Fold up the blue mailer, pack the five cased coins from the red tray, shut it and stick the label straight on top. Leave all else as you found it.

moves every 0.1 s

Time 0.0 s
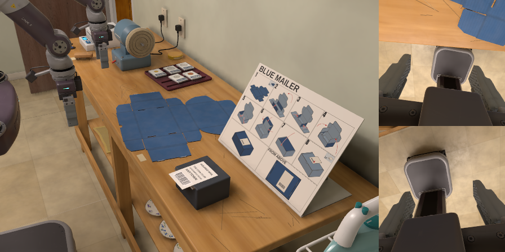C531 R405641499499600500538500407094e362534477 L411635596499600500537500407094e355544574

R499499500 L499499500
B504499501
B514496504
B527491509
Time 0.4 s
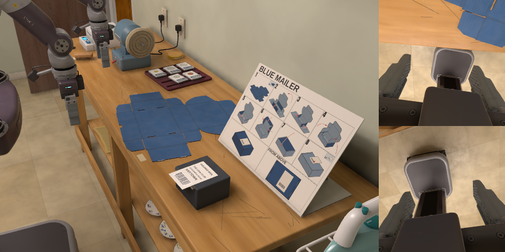C531 R407640500500600500538500408094e365534478 L413635597500600500538500408094e357544574

B540487513
B549485516
B556483518
B559482519
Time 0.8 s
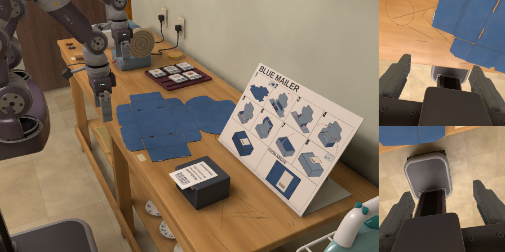C531 R432641507499600500543500410094e387534482 L432635603499600500543500410094e375544578

B558483519
B551485517
B543486514
B533489510
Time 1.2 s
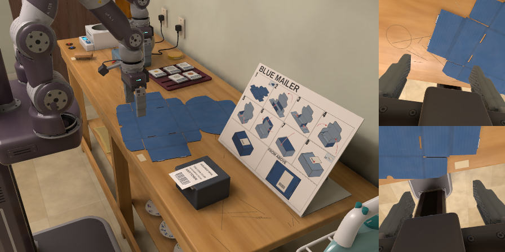C531 R452641514499600500547500412094e411534487 L449636610499600500546500411094e394544582

B520494506
hold
hold
hold
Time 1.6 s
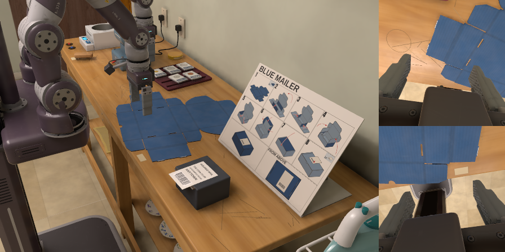C531 R456641515499600500548500412094e417534488 L451635612499600500547500412094e398544584

hold
hold
hold
L499499499
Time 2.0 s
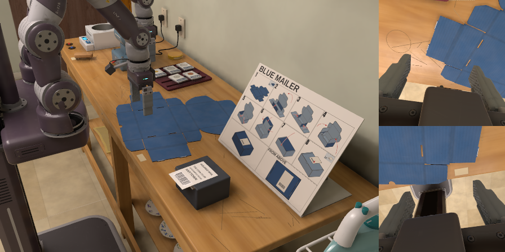C531 R457641515499600500548500412094e417534489 L452636612499600500547500412094e399545584

hold
hold
hold
R500498500 L500498500
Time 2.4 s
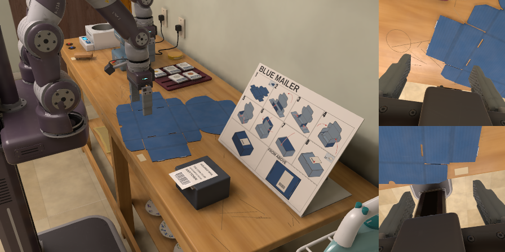C531 R457641515499600500548500412094e417534489 L452635612499600500547500412094e399544584

R499493500e500494500 L499493500e500494500
R499485499e500485500 L499485499e500485500
R499478499e500479500 L499477499e500479500
R499473499e498478498 L499473499e499477499
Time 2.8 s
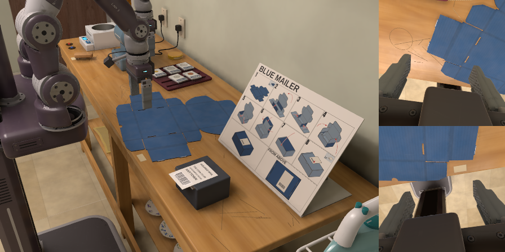C531 R457634515499600500548500412094e417529488 L452628612499600500547500412094e398539584

R499474500e498478499 L499474500e499477500
R499476500e499478500 L499476500e500478500
R499477500e500478500 L499477500e500478500
R499478499e500478500 L499478499e500479500
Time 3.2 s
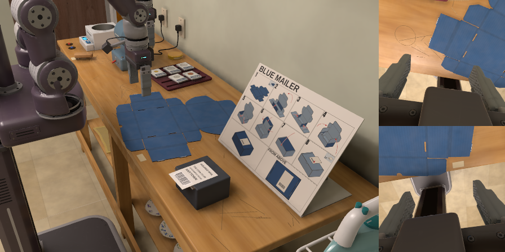C531 R457623515499600500548500412094e416519488 L452618612499600500547500412094e398529584

R499481499e502479501 L499481499e501480500
R499487499e505482503 L499486499e502483501
hold
hold
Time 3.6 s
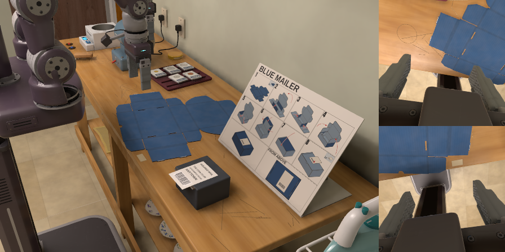C531 R457619515499600500548500412094e417512489 L452614612499600500547500412094e399523584

hold
hold
hold
R515515501499502499460 L508517499501502500460
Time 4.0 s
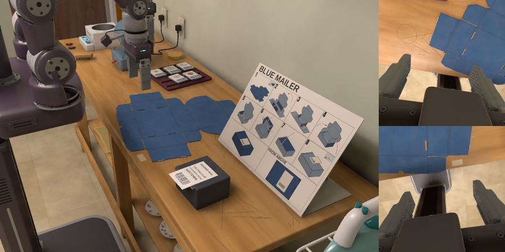C531 R457620515500600500547500412094e417512489 L452614612499600500547500412094e399523584

R532531503499504499460 L516535498502504500460
R541538504498505499460 L521544499502505501460
R541538504498505499460 L521545499502505501460
R538537504498505498460 L520543497502505500460
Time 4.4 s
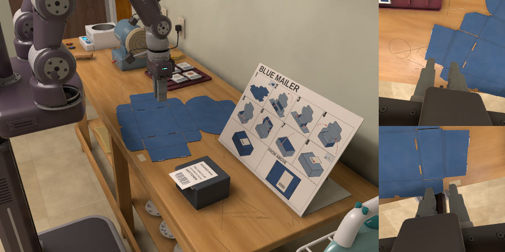C531 R474636517499600497541497409013e437520498 L461633611497600503541503409013e410532587

R537537503498505497477 L518542497502505499477
R538537503499505497500 L518543497503506499500
R538538503499505498500 L520543498503506500500
R537539503498505498500 L519544498502505500500
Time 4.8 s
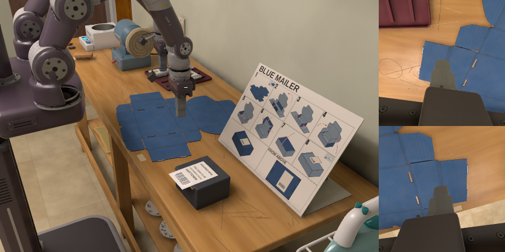C531 R488650519500600494535495406000e455534505 L468649610497600506534506406000e421546588

R534541503498505497500 L516545498502505500500
R525545502499504497500 L510546499502504499500
R515545501499503498500 L506543499502503499500
R507529500 L502527499
